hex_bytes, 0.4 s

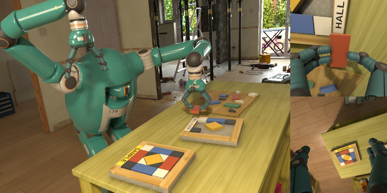R -231 142 895, 0 100 0, 77 0 64, 126, tips 0 -75 146, 12 74 147, -12 74 147. L 202 408 1093, 0 100 1, -91 0 41, 31, tips 0 26 130, 12 -23 131, -12 -23 130. Base. Camera 468, -3 28 96, 99 10 0

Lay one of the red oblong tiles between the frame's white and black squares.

800800800800800800000800800800800800800800800800C2B697898803815877DE9800800800800800800800800800800800800
